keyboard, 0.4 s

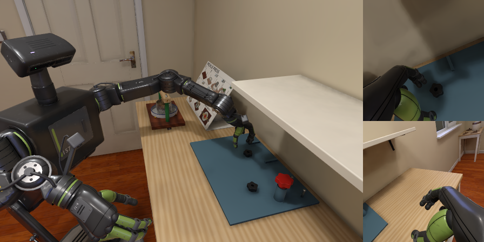R -101 416 314, 65 64 41, 53 1 -85, 52, tips 15 13 124, 24 80 125, 6 81 125, -10 40 66, -21 39 59. L 262 559 773, 4 100 -8, -88 0 -48, 60, tips 15 -9 124, 24 -84 126, 7 -84 126, -10 -40 66, -21 -39 60. Base. Camera 637, 0 50 87, 100 1 0

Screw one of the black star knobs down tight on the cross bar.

R> x1 L> d25 f23 s2 i4 j3
